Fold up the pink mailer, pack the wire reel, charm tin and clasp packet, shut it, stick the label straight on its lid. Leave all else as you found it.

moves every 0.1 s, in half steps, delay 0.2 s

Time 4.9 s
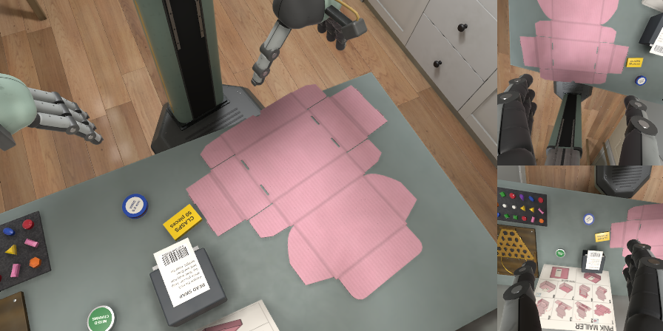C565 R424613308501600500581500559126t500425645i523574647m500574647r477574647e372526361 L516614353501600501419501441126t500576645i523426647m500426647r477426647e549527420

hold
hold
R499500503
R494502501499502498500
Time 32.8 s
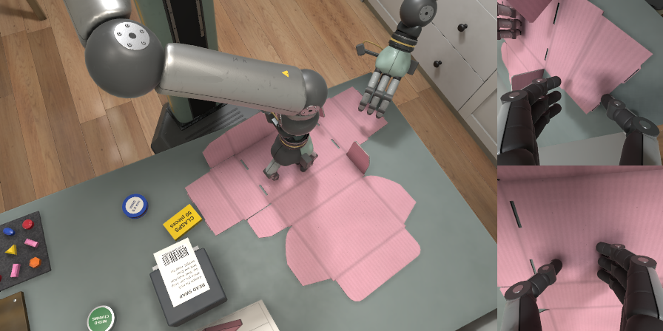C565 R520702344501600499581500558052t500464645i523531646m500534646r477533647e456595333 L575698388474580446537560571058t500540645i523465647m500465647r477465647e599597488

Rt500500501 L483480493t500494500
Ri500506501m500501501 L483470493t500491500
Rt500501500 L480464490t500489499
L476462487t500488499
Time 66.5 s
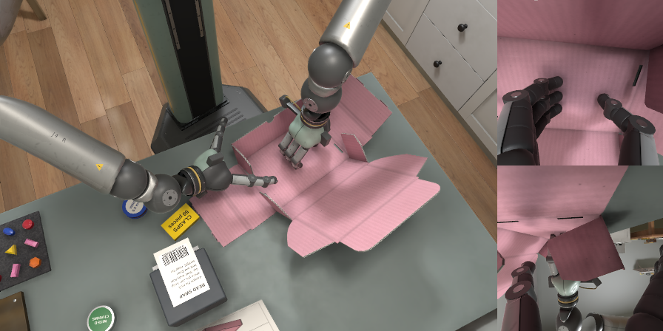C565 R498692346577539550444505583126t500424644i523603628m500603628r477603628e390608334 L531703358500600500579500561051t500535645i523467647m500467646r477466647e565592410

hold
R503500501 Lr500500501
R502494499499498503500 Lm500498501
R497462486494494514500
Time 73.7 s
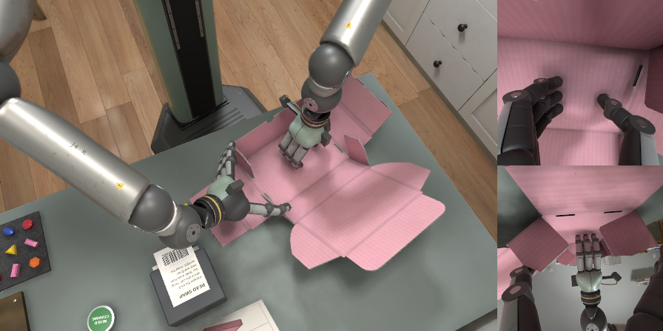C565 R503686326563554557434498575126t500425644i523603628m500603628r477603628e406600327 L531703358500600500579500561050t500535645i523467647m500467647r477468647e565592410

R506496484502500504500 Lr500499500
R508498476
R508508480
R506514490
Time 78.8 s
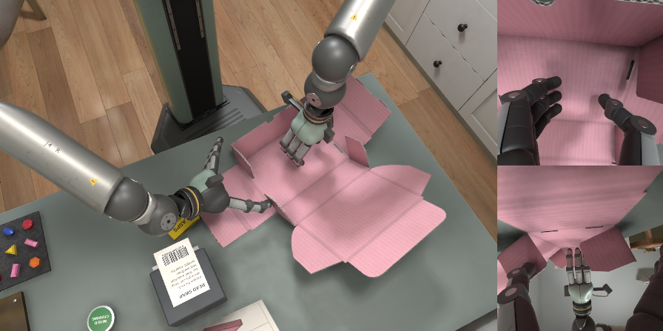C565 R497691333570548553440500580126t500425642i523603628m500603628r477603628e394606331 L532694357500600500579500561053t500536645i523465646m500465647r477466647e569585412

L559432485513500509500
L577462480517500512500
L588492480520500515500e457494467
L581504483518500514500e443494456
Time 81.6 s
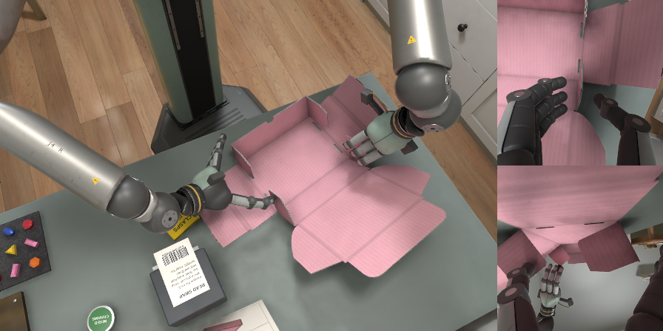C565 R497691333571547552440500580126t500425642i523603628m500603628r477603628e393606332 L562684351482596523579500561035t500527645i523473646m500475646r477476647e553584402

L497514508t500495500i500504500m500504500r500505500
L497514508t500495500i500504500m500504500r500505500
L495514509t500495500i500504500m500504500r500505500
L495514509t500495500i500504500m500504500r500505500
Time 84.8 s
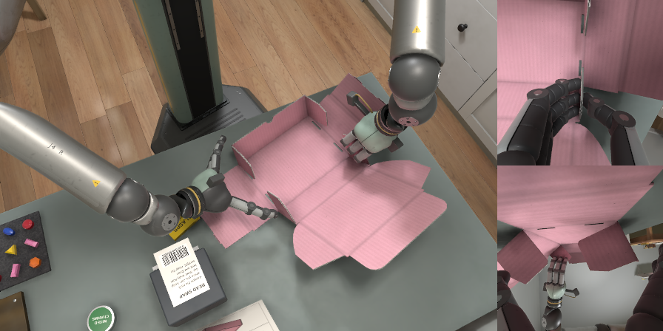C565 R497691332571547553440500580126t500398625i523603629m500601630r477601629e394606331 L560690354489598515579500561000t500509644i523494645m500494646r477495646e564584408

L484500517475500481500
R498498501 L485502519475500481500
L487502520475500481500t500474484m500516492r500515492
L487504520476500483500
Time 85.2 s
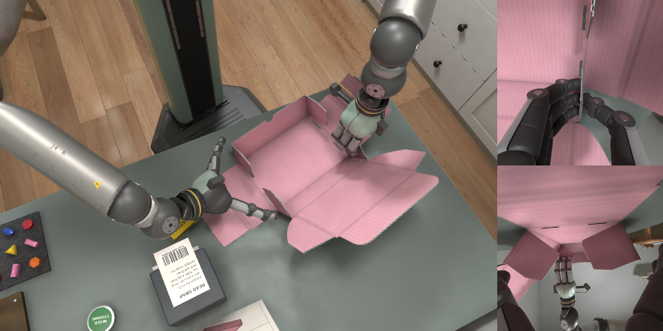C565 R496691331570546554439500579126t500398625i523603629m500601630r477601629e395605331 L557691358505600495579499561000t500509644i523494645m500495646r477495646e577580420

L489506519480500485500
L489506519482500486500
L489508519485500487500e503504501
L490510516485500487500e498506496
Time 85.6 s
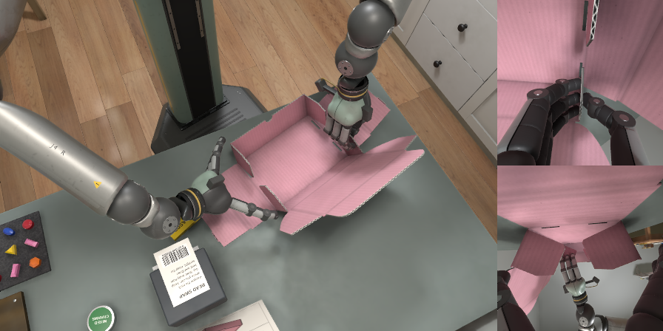C565 R497690331570546554439500579126t500398625i523603629m500601630r477601629e395605331 L555692360516597480579500561000t500509644i523494645m500495646r477495646e580580423

L490512516484500485500e497514495
L490516516485500487500e495518494
L491518518485500487500e491518491
L494514514489500492500e493516495
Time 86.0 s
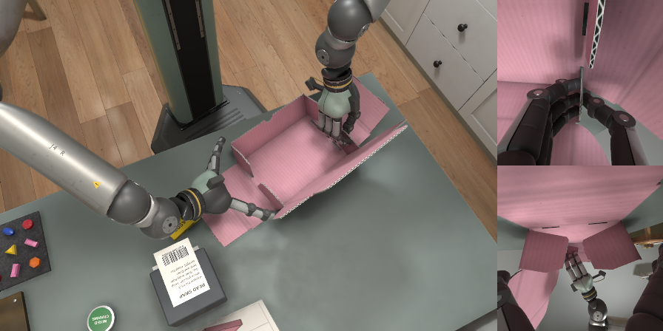C565 R496691332570546554439500579126t500398625i523603629m500601630r477601629e395606331 L552693363526591467579499561000t500509644i523494645m500495646r477495645e580582423

hold
hold
R506502508 L501510506498500496500
R511506513 L501514506492500493500
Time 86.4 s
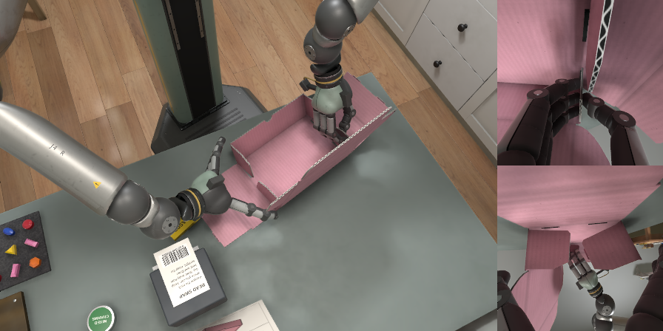C565 R496691331570546554439500579126t500398625i523603629m500601630r477601629e395606331 L551694364530587462579500561000t500509644i523493646m500495646r477496645e580584423

R514508515 L501516506491500491500
R515508513 L503516505491500491500
R510504506498498501500
R503500501
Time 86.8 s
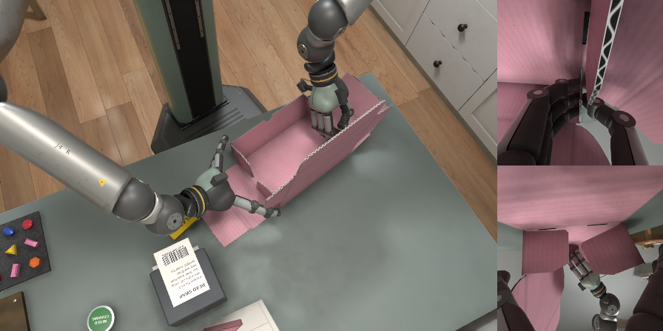C565 R499692334570546554439500579126t500398625i523603629m500601630r477601629e396607331 L551695365535583456579499561000t500509644i523493646m500495646r477496645e579586422

R501498502500500500500 L505508502502500499500
hold
hold
R507502510
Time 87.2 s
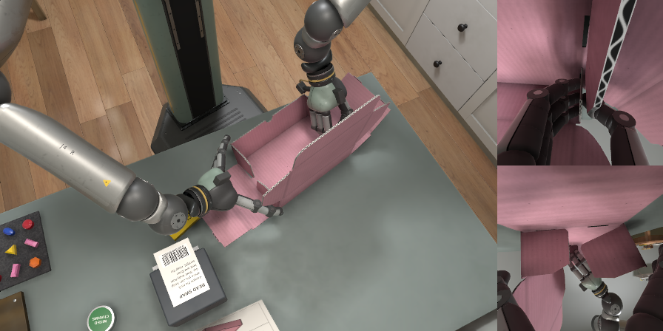C565 R499693334570547555438500579126t500398625i523603629m500601630r477601629e397608331 L551696365536581454579499561000t500509644i523493646m500495646r477496645e578587421

R513508518500502500500
R515508517
R513506514
hold
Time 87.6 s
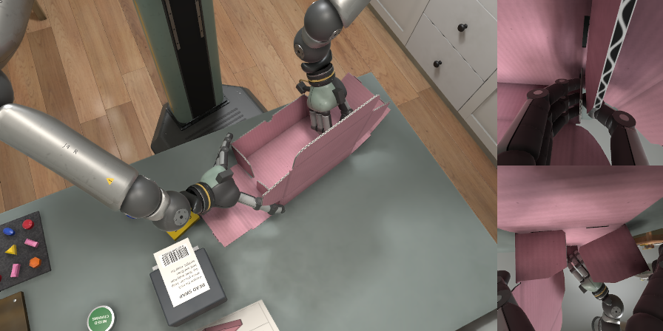C565 R501694337570547554439500579126t500398625i523603629m500601630r477601629e398609331 L551696365536581454579499561000t500509644i523493646m500495646r477496645e578587421

R504500503
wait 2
Rm500502498
Rm500503498
Rt500503503i500496503m500501500r500496503
R504500500t500507506i500492505r500492505
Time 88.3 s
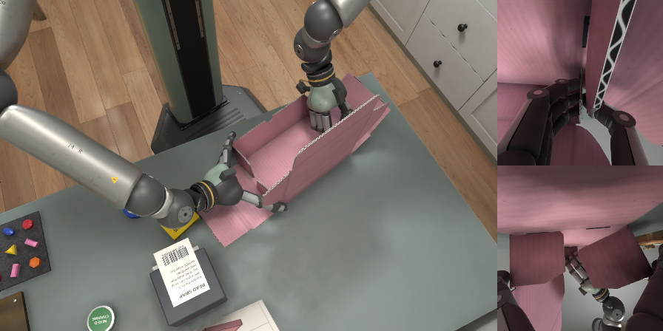C565 R502695337570547554439500579126t500398625i523603629m500603628r477601629e398610331 L551696365536581454579499561000t500509644i523493646m500495646r477496645e578587421

R504500498t500510509i500489507m500499501r500489507
R504498498t500506505i500489506r500488507
R504498498t500498498i500490506r500490506
R504500500t500501501i500504498m500498501r500501499
R506500499t500504503i500505497m500497502r500501499 Lt500475485i500515492m500517491
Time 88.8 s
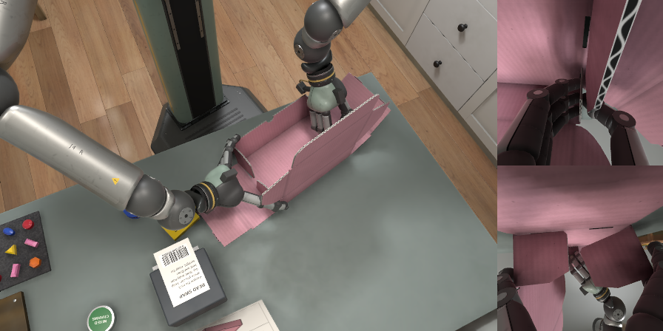C565 R503695336570547554439500579126t500404631i523590636m500602629r477592635e399610331 L551696365536581454579499561000t500509644i523493646m500495646r477496645e578587421

R505500497t500511507i500500499m500493504r500496502
R505500497m500494504
R505500497t500507504
Rt500504503i500498501m500496503r500495503
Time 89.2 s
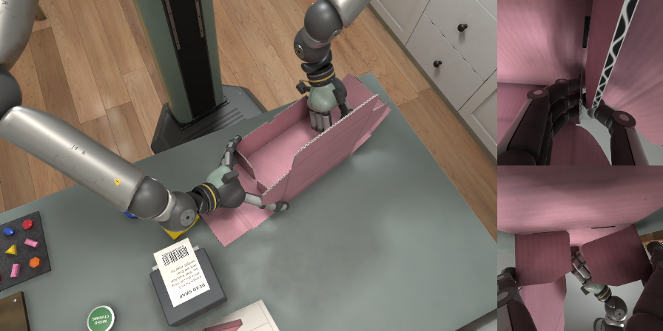C565 R503695336570546554439500579126t500408633i523591636m500599631r477592635e400610331 L551696365536581454579499561000t500509644i523493646m500495646r477496645e578587421

Rr500495503
Ri500498502m500496503r500495503
Ri500497502m500496503r500495503
Rr500495503
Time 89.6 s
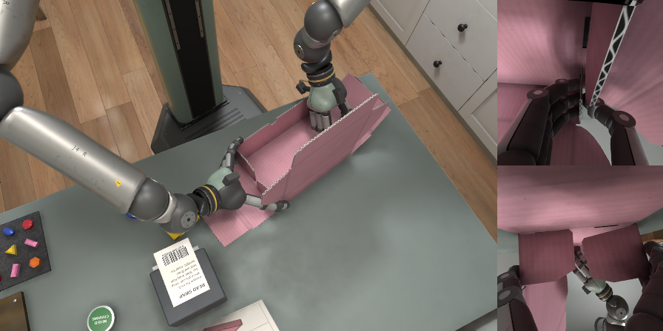C565 R504694335570546554439499579126t500411636i523589636m500597632r477590636e401610331 L551696365536581454579499561000t500509644i523493646m500495646r477496645e578587421

Ri500496501r500495503
hold
hold
Rt500504502i500497502r500495503
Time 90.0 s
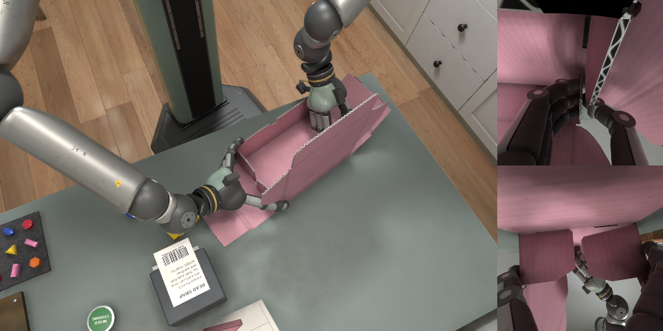C565 R504694335570546555439499579126t500411636i523588637m500596633r477589636e401610331 L551696365537581454579499561000t500509644i523493646m500495646r477496645e578587421

Rt500506504i500495503m500496502r500494504
hold
Ri500495503r500494503 Li500516492r500513494
Rt500506503i500494503m500495503r500494503
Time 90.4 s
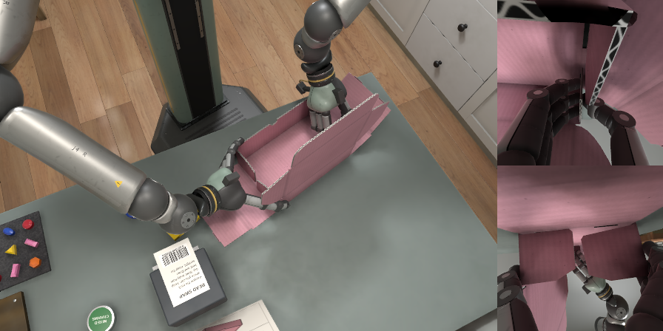C565 R504694335570546555439499579126t500412636i523587637m500594634r477588637e401610331 L551696365537581454579499561000t500509644i523493646m500495646r477496645e578587421

Ri500494504m500495503
Rt500506503r500496502
Ri500494503m500497501r500497502 L501498502500500500500
Ri500494503m500498501
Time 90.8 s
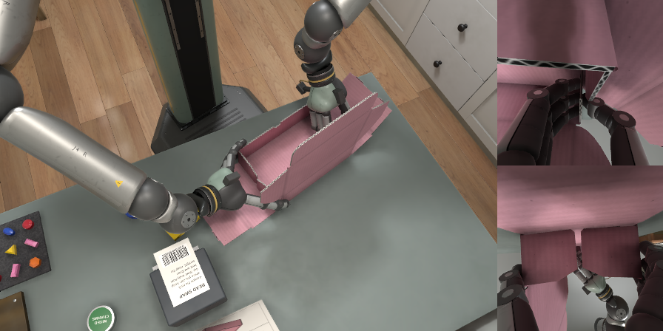C565 R504695335570547554439500579126t500415638i523584639m500589637r477584640e401610331 L551696365537581454579499561000t500509644i523493646m500495646r477496645e578587421

L501500502
Ri500493503m500498501
Lt500477487i500515492m500516492r500512494
Rm500497501 L501502502t500489495i500507497m500507497r500505498
Rr500498501 L501504502503500501500t500501500i500500501m500500501r500500501
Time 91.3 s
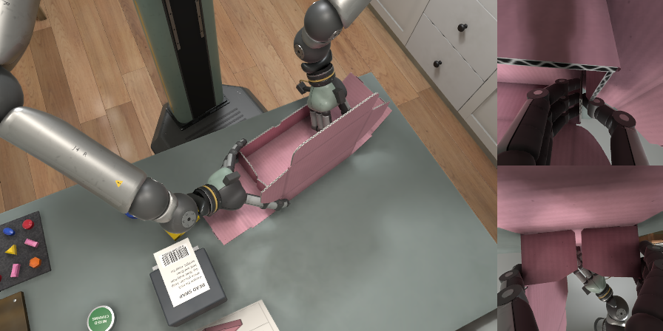C565 R504695335570547554439500579126t500415638i523584640m500587638r477584640e400610331 L551696365537581454579499561000t500509644i523493646m500495646r477496645e578588421

Rt500504503m500497502 Li500499500m500499500r500499500
Ri500494503
Rm500497502 Lt500500499i500499499m500499499r500499499
Rt500506503i500493504m500496502 L500500504t500501500i500498500m500498500r500498500
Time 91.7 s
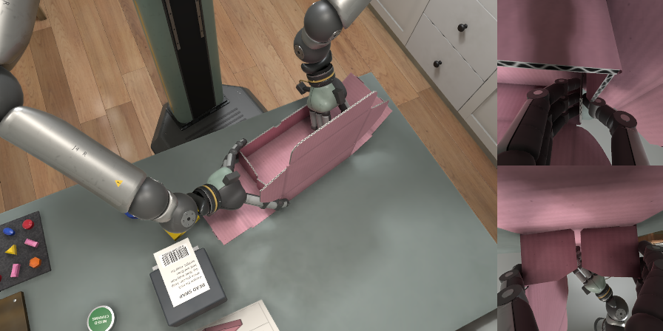C565 R504695335570547554439500579126t500414638i523583640m500585639r477584640e400610331 L551696365537581454579499561000t500511644i523492647m500493646r477494645e578588421

Rm500495502 L500498504t500505500i500494500m500494500r500493500
Ri500492504m500495503 L499496503t500506500m500493500r500493501
Rm500495503 Lr500494501
Rm500494503 L499496503t500502500r500496501
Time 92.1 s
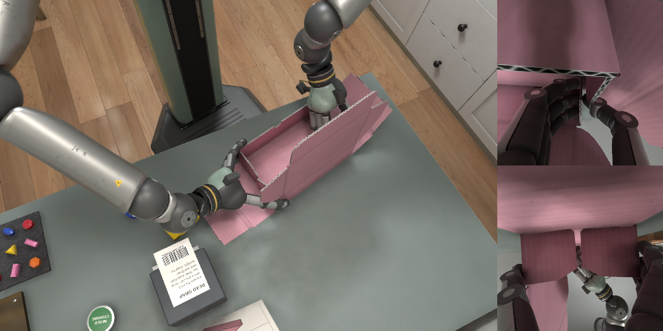C565 R504695335570547554439500579126t500415638i523583641m500584639r477583640e400610331 L551696365536581455579498561006t500514644i523488646m500490646r477491645e578588421

Lt500500501
Lm500499501
hold
Ri500493503m500494503r500500501
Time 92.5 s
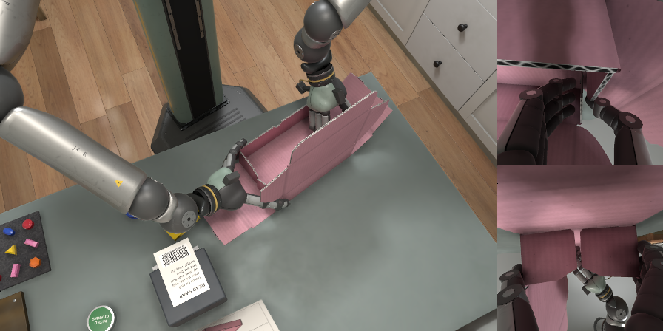C565 R504695335570547554439500579126t500414638i523583641m500584640r477584641e400610331 L551696365536581455579498561014t500517645i523486646m500485647r477486646e578587421

hold
hold
Rt500507504r500494503
hold
hold
L503498501
Rm500494503r500494502
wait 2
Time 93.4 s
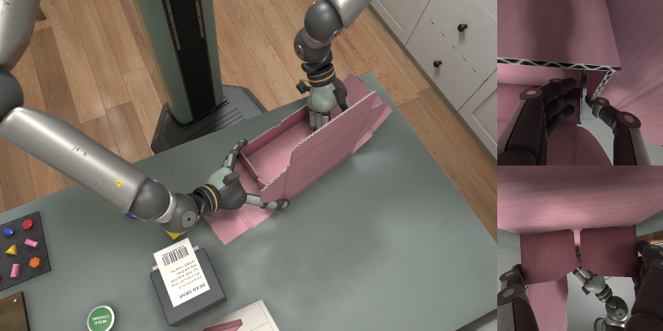C565 R504695335570547554439500579126t500414638i523582641m500584640r477582641e401610331 L551696365536581455579498561014t500517645i523486646m500485647r477486646e578587421

L497484508t500502500i500497501m500498500r500497501
Ri500495502r500494503 L494468514t500506500i500494501m500495500r500494501
L494454519503502505500t500509500i500491500m500491500r500491500
Rr500493504 L494446525506502513500t500511500i500489500m500489500r500489500e527456529
L499436534510504526500t500512500i500488500m500488500r500488500e551442564
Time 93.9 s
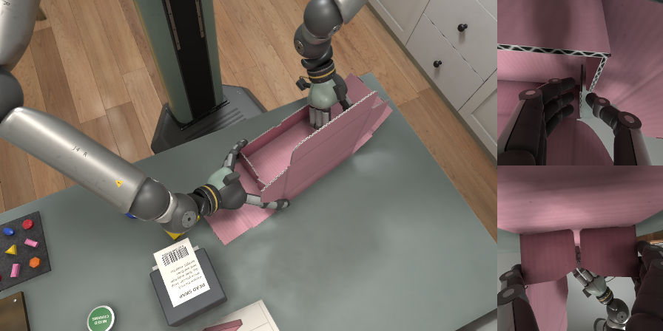C565 R504695335570547554439500579126t500414638i523582641m500583640r477582641e401610331 L550691367536582455579499561020t500519645i523482647m500482647r477482647e580584423

L508430543512506539500t500512500i500488500m500488500r500488500e574444611
Ri500496502r500492503 L524436550507508548500t500510500i500491500r500491500e582460656
L537446553501510548500
L540458550498510546500
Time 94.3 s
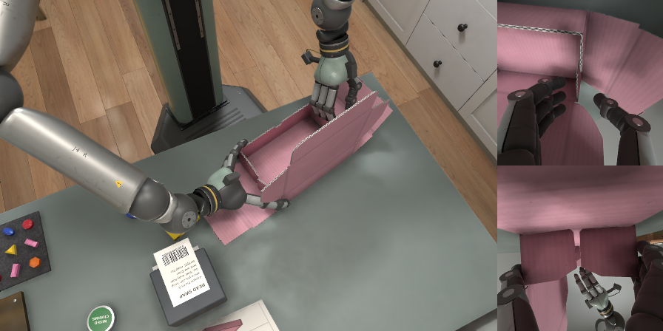C565 R504695335570546554439500579126t500414638i523582641m500583640r477582642e401610331 L550678374515591460580513559047t500532645i523468647m500468647r477468647e594572446

Rr500491504 L540468545498510541500
L541478543496510538500
L540488541493508537500
L541500543491506536500
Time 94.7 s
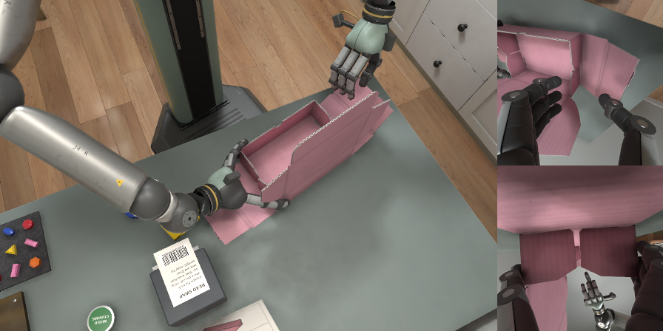C565 R504695335570547554439500579126t500413638i523582641m500583640r477581642e401610331 L558669385482590460576539553054t500537645i523465647m500465647r477465647e601574478

L541512544488506535500
Ri500497501r500490504 L542524542485506534500e491524555
L542534540484504532500e491526537
L540548541484504530500e494532521
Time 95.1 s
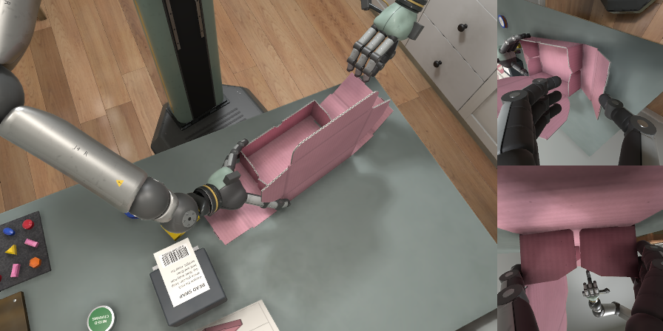C565 R504695335570547554439500579126t500413638i523582641m500583640r477581642e401610331 L566670394457578454564562545054t500537645i523465647m500465647r477465647e600579496

L538562542483504528500e498536501
L528580531489502519500e501548479
L517586516495502509500e499550470
L505558506
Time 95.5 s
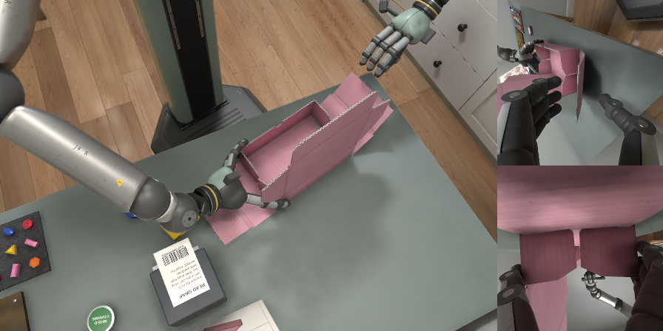C565 R504695335570547554439500579126t500413638i523582641m500583640r477581642e401610331 L575682402440561447550579535054t500537645i523465647m500465647r477465647e599588497

L499518503
R498500501
Ri500498501
hold
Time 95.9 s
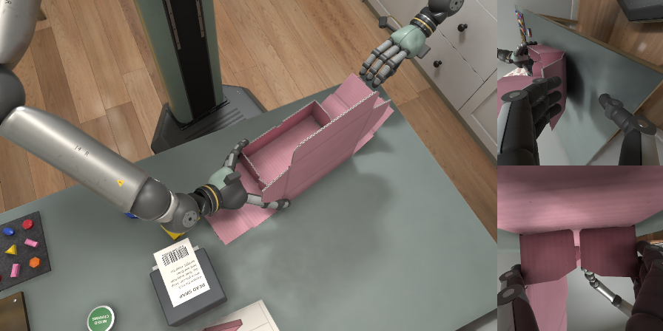C565 R504695335570547554439500579126t500413638i523582641m500583640r477581642e401610331 L576692404438558447548581534054t500537645i523465647m500465647r477465647e599592495

hold
L496498497
hold
L497498499
hold
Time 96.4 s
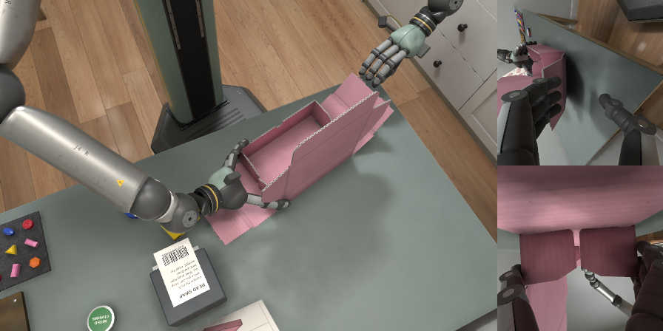C565 R504695335570547554439500579126t500413638i523582641m500583640r477581642e401610331 L576692403439559447548581534054t500537645i523465647m500465647r477465647e599592494

Ri500499501
hold
L483498488503498496500
L457498467506498490500
L443492456
L447480459497502504500
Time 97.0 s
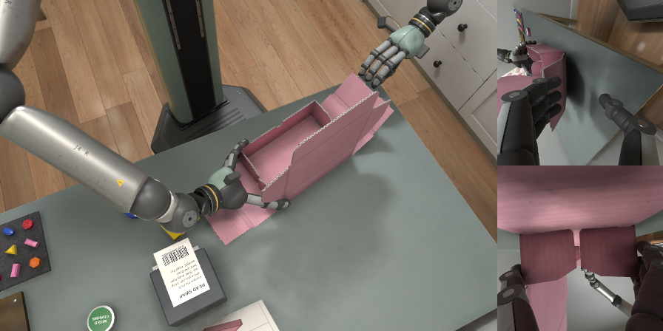C565 R504695335570547554439500579126t500413638i523583641m500583640r477581642e401610331 L574692401440561447549579535054t500537645i523465647m500465647r477465647e599592493

L452474465490502512500
Ri500499500 L454472469489500514500
L449474464493500512500
L434476452e502508459
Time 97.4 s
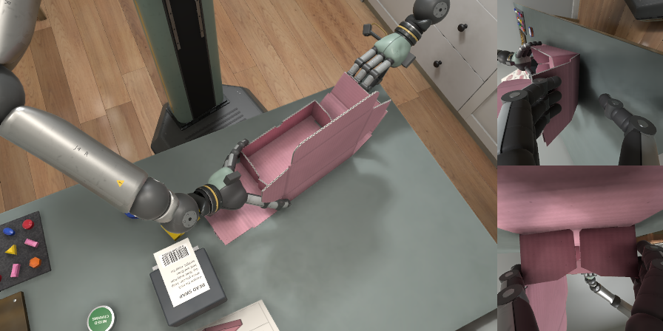C565 R504695335570547554439500579126t500413638i523583641m500583640r477581642e401610331 L562688392438557446547582532054t500537645i523465647m500465647r477465647e599594490

L431482449500500500500
L439486456502500495500
Ri500501500 L453492467507498488500i500498500
L466500476515498480500
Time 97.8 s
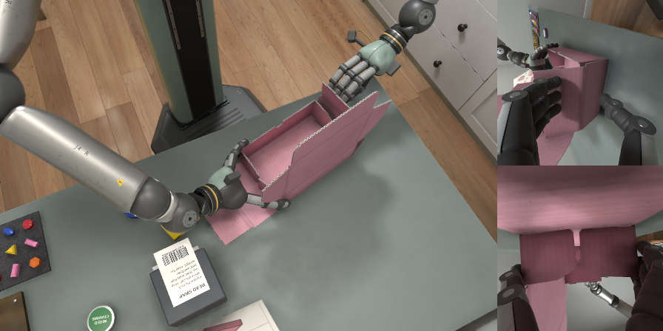C565 R504695335570547554439500579126t500413638i523583640m500583640r477581642e401610331 L551684383436553445544584531054t500537645i523466647m500465647r477465647e600595484

Ri500495502 L478504486515498480500i500497500
L490502494507498488500i500497500
Li500497500
hold
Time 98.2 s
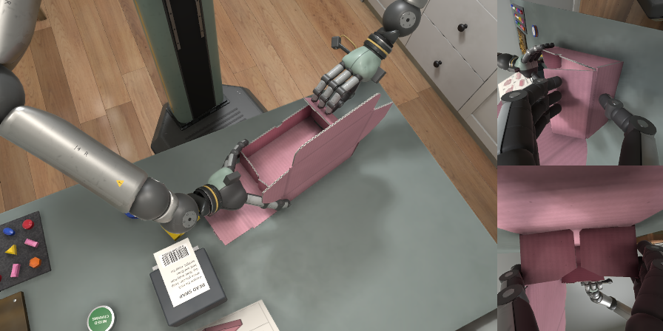C565 R504695335570547554439500579126t500413638i523582641m500583640r477581642e401610331 L543684377444566450554575538054t500537645i523466646m500465647r477465647e600593476

hold
Li500498501
Rt500507504i500497502m500496502r500492504 L498500501501500497500t500498500i500500501m500502500r500502500
Rt500502502i500499501m500498501r500497502 L493504499509500487500t500495500i500504501m500505500r500505500
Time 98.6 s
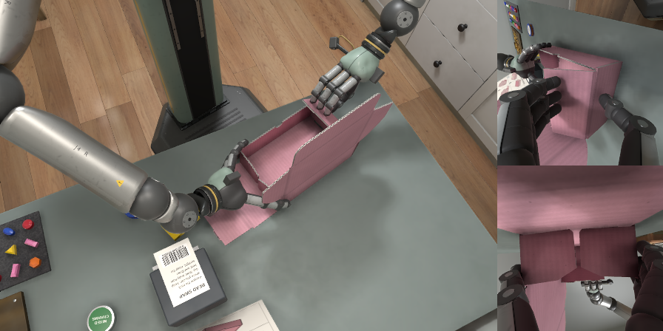C565 R504695335570547554439500579126t500413638i523582641m500583640r477581642e401610331 L543684377444566450554575538054t500537645i523464646m500465647r477465647e600593475

Rt500499500i500500499m500501500r500501500 L488510494516498474500t500495500i500505500m500505500r500505500
Ri500501499m500501499 L488514494520496468500t500495500m500506500r500505500e495474436
Rt500501500r500500499 L492516497521496465500t500494500i500505500m500506500r500505500
Rr500499500 L493516499521496465500t500494500i500505500m500506500r500505500
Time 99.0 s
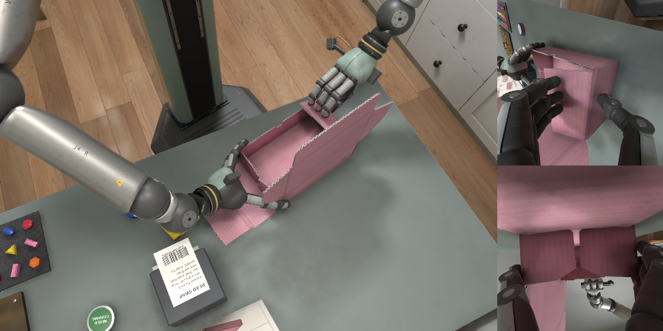C565 R504695335570547554439500579126t500411637i523583640m500584640r477583642e401610331 L542686377454577455563564544046t500533645i523465647m500469647r477469647e600590468

L493516499522496467500t500494500i500505500m500506500r500505500
Rt500502501 L496518500522498467500t500494500i500501500m500502500r500505500
Rm500499501 L496518500521498465500t500499500m500501499r500505500
Rt500503502r500498501 L496518500521496465500r500505500
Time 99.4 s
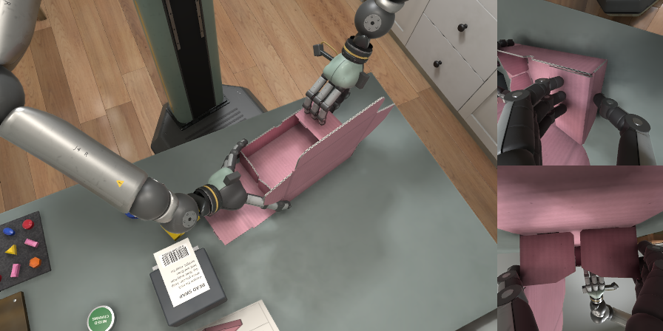C565 R504695335570547554439500579126t500410636i523584640m500585639r477583641e401610331 L542689376476592468574539555037t500527645i523469647m500473647r477475647e596586451

Ri500499500 L496520500520496468500t500495498i500503499m500504499r500502499e448488401
Rt500504502m500498501r500497501 L496520502517498472500t500493498i500504499m500504499r500502499
Ri500499501 L499516503515498475500
Rt500504502 L502512504508498485500r500502500
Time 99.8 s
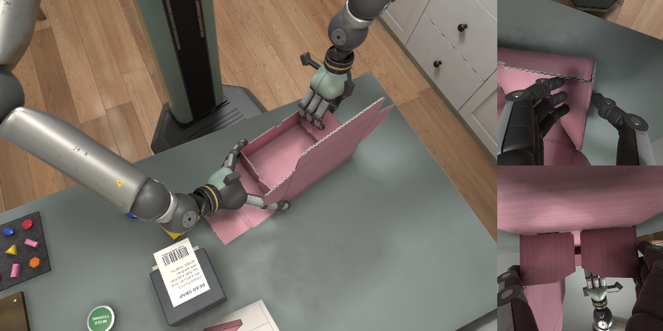C565 R504695335570547554439500579126t500410636i523584640m500585639r477584641e401610331 L541694376500598482579511560032t500524645i523470646m500475646r477478646e586583431

Rm500498501r500497502 L503510505501500493500i500502500m500502500r500503500
Rr500496502 L505510506t500497500m500503500
Rm500497501 L505508506499500498500t500497500i500502500m500503500r500503500
L503506505t500496499i500502500m500503500
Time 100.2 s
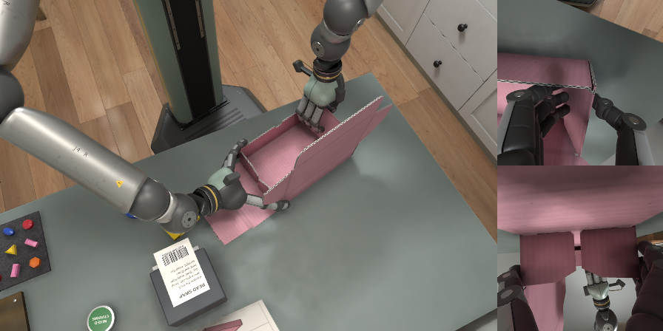C565 R504695335570547554439500579126t500412636i523584640m500585639r477583641e401610331 L542696376510599487579500561026t500521644i523473646m500477646r477479646e582584426

L500506504497500499500i500502500
Rt500504502i500499500r500496502 L500506504497500499500t500497499m500503500
Lt500496499i500502500m500504500r500504499
Rt500504503 Lt500495499i500503500r500505499
